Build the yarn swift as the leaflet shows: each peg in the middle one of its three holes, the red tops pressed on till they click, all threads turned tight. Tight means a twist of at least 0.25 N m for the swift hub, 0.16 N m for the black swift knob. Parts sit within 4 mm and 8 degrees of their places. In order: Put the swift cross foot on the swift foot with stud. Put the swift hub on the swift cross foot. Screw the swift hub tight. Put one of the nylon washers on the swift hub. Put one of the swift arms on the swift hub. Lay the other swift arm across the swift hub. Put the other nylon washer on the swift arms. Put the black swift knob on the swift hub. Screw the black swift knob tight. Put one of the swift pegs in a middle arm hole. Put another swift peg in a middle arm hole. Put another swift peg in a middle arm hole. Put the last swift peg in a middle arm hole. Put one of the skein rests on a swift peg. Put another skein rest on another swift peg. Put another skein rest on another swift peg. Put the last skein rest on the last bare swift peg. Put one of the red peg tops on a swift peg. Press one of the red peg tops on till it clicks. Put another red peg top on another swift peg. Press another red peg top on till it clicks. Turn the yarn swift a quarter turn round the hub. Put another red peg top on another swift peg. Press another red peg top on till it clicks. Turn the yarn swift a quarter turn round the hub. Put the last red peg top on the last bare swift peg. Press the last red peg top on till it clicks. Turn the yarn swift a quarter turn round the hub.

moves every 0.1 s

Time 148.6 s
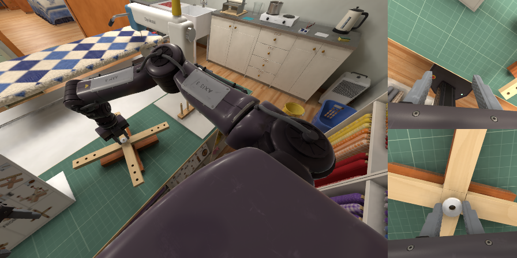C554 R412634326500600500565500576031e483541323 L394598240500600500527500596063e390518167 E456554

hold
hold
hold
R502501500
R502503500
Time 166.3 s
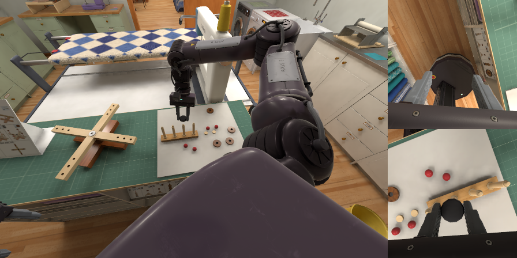C554 R483621349497595469401500510034e551534341 L393598240500600500527500596063e389518167 E456554

hold
hold
B501502499
B503507496
B506515492
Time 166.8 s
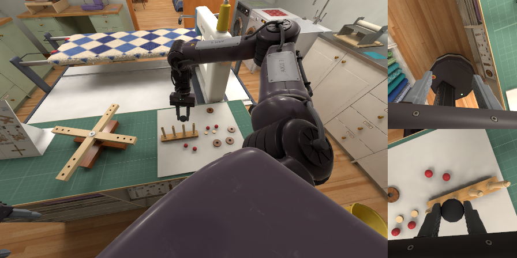C555 R483621349497595469401500511034e550534342 L393597240499600500527500596063e389518167 E456554

B509524487
B513532483
B516538479
B519544475
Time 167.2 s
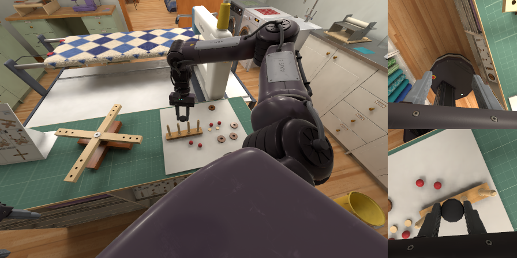C554 R483621349497595469401500510034e551534343 L393598240500600500527500596063e391518167 E456554

B521550472
B523554470
B524557468
B526560466
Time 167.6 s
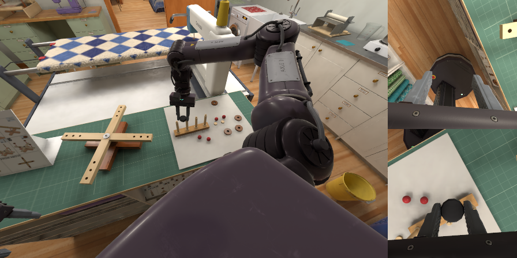C554 R483621349497595469401500510034e552534344 L393598240500600500527500596063e393518167 E456554

B527563465
B527564464
B527563464
B527562465
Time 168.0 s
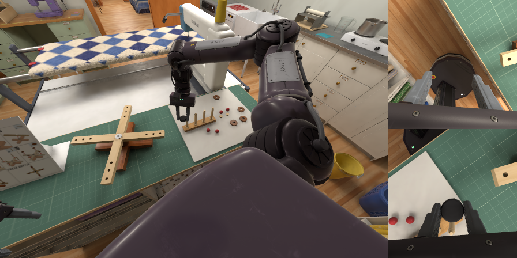C554 R483621350497595469401500510034e553534344 L393598240500600500527500596063e393518168 E456554

B526559467
B524557468
B522552470
B520547473
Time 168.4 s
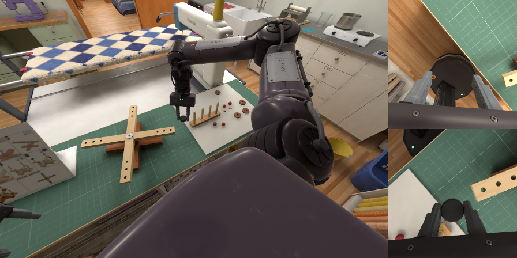C554 R484621349497595469401500511034e553534343 L394598240500600500527500596063e393518167 E456554

B517542477
B514536481
B512528484
B509520488
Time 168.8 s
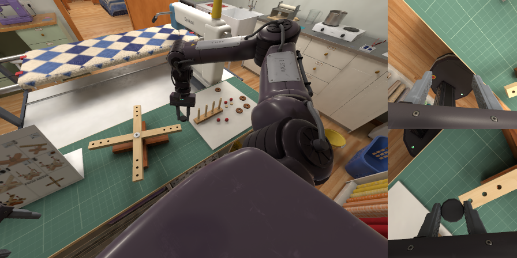C554 R484621350497595469401500510034e553534343 L394598240500600500527500596063e391518168 E456554

B505513493
hold
hold
hold
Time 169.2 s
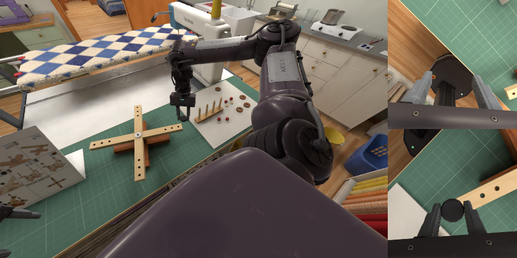C554 R484621349497595469401500511034e551534341 L394598240500600500527500596063e389518167 E456554

hold
hold
hold
hold
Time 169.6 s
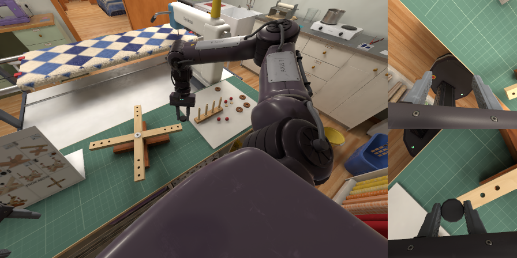C554 R483621349497595469401500510034e551534341 L393598240500600500527500596063e389518167 E456554

hold
hold
hold
R499500498500496500500 L502502502500500500488
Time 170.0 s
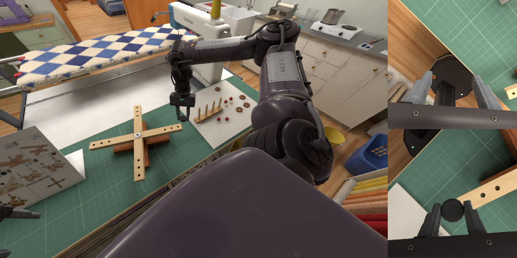C554 R483621349497595469400500510034e551534342 L393598240500600500527500596063e389518167 E456554

R496500497500492500500 L503505505500501500476
R492500496500487500500 L505509509500502500500
R489501495500482500500e471488502 L507512513500503500464
R488501494500477500500e466484500 L508515516500503500500
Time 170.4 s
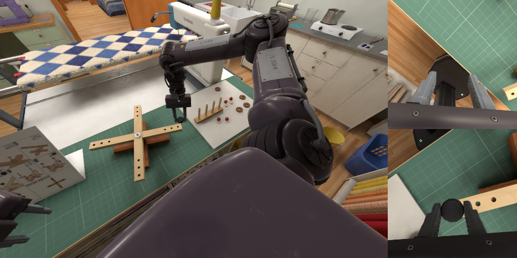C554 R479622348504595469401500487034e543531342 L396603245500600499530501595043e388517173 E456554

R487501494501475500500e465488499 L508516518501503500465
R486501493501475500500e465494499 L509517518501503500500
R486501493500475500500e464493497 L510516518501503500486
R487501494500475500500 L510516519501503500500
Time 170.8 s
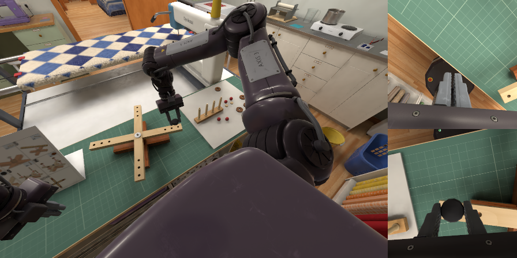C554 R473623345516595473413500450034e529527341 L400610254500600500534500594004e386516184 E456554

R487501494500474500500 L510516519501504500495
R486501494500475500500 L510516519503504499500
R486501494500475500500 L510517519505503498500
R486501494500475501500 L510517519506503497500
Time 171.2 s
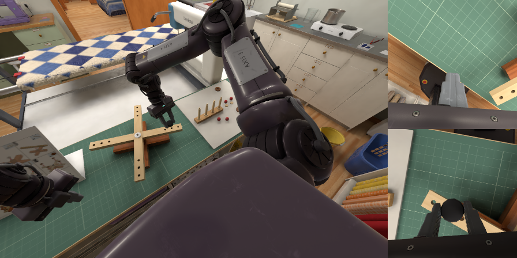C554 R467623343525595481439500421034e516524338 L404618263502600504539495592000e385518193 E456554

R485501494500475501500 L510516520507503497500
R485501495500474500500 L510515520508503497500e497510509
R486502495501474500500 L510515521509504496500e496511505
R485501495501475501500 L511516521509504496500e495514505
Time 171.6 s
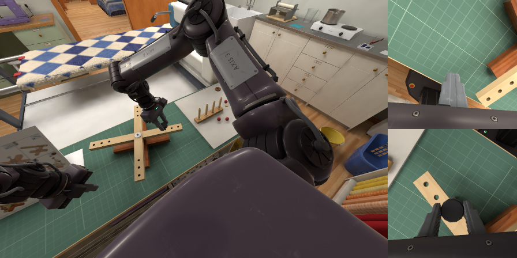C554 R460624341530595492475500403034e505522333 L408625272508598516544482588000e383523196 E456554

R485501495500475500500 L511516520509503496500e496515507
R485501496500475500500 L511516520509502496500e496516506
R484502495500474500500 L511516521509502495500e497517508
R485502495500474500500 L511516521509502495500e497515507
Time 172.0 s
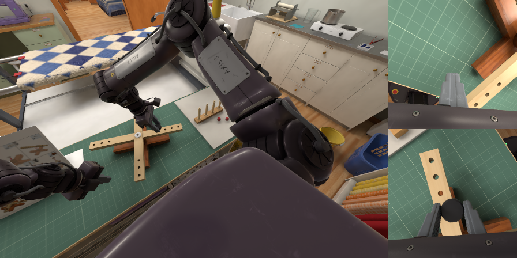C554 R453625339531595504514500401034e496520328 L412633282515595528545468583000e382530199 E456554

R485501495500475500500 L510515520509502496500e498516508
R484501495500475501500 L511515520508501496500
R484501496500475501500 L511515521508500495500
R485501496500475500500e489503493 L510515520509500495500
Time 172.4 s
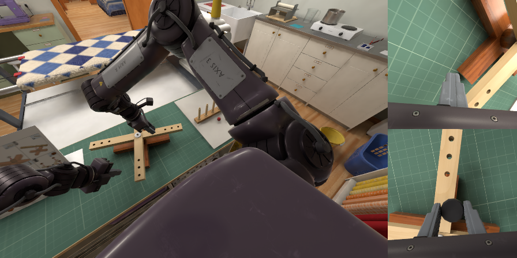C554 R445626338527595516550500414034e491518323 L417640291522589539543455578000e381537203 E456554

R484502495500475500500e490505494 L510514519509500495500
R484502495500475501500e492506496 L509512517508500496500
R484501495500474501500e492505496 L508510514507500497500
R485501496500477500500e494504497 L507507511505500498500
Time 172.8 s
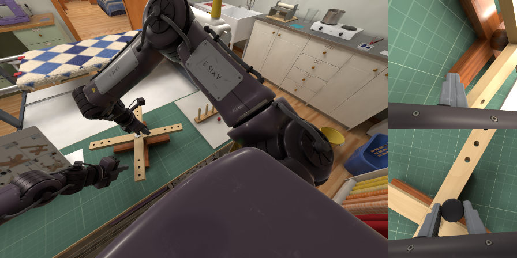C554 R438627336519595525579500439034e488520321 L420645298527583549541444572000e381544205 E456554

R487501495500480500500e495507499 L506505508503500498500
R491501496500485500500e497506500 L503503505
R494500498500490501500e497503499 L502502502
R497499499500495501500e498502499 L502500501
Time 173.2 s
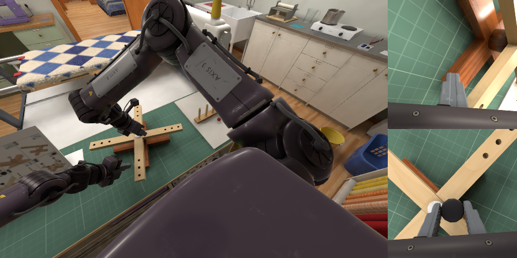C554 R433628334513595528590500456034e487521321 L421647300529582550540442571000e381547206 E456554

hold
hold
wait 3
R502499500
R503499500 L502500501
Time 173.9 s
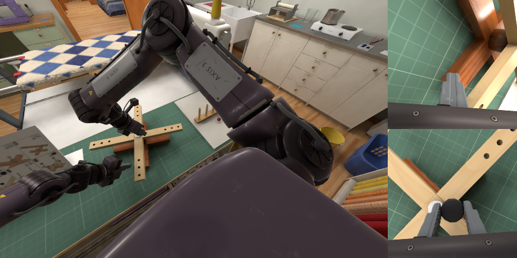C554 R433627334513595528590500457034e487521321 L421647300528582550540442571000e381547207 E456554

hold
R502500500
hold
hold
L503504501
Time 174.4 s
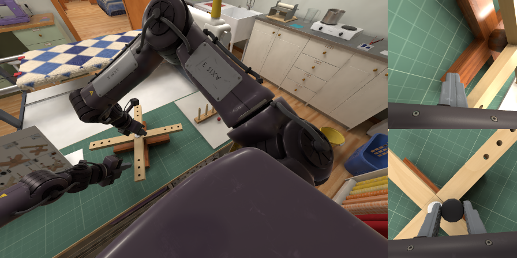C554 R434628335513595528590500457034e487521321 L421647301528582550540442571000e381547207 E456554

L505511503
L506517505500499500500
L507519505
L506517504
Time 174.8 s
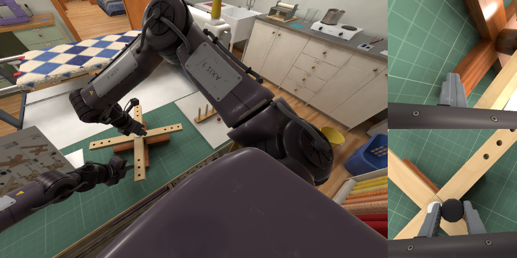C554 R434628335513595528590500457034e487521321 L423654303528582550539443572000e382551211 E456554

L505513503
L504508501
L503503500
L502500500
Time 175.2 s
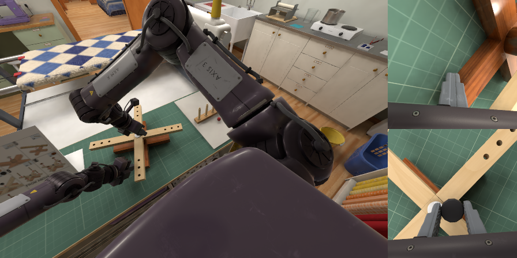C554 R434628334513595528590500457034e487521321 L424658304528582550539442572000e383554213 E456554

hold
hold
hold
R497500501
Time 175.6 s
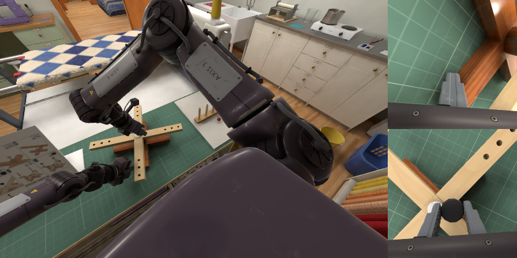C554 R433628335513595528590500457034e487521321 L425658304528582550539442572000e383554213 E456554

R493501502
R488503504
R485505505
R487506504
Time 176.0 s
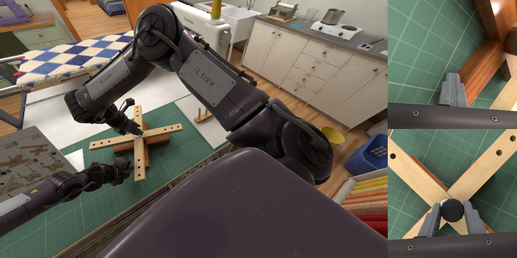C554 R427629337513595528590500457034e483524318 L425658304528582550539442572000e383554213 E456554

R492505503
R497504501
R500502500500500500500
R501500500e497507500
